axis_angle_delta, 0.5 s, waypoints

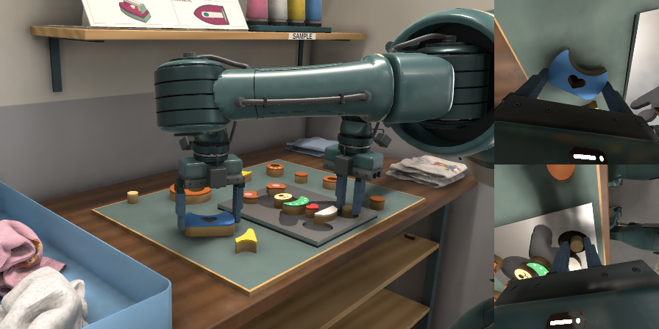R 309 -14 41, 0 -1 -100, -100 0 -1, 27. L 457 242 38, 0 0 -100, -40 -92 0, 99. Base. Camera -184 841 401, 65 -71 -28, -73 -68 3

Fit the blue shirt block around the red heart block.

right position: 3.1 -0.4 2.3; rotation: 0.22 -0.43 0.87 1.2; gripper: 5.0
left position: -0.8 -0.5 3.6; rotation: 0.00 -0.02 1.00 3.3; gripper: 9.6
base: 0.0 0.0 0.0
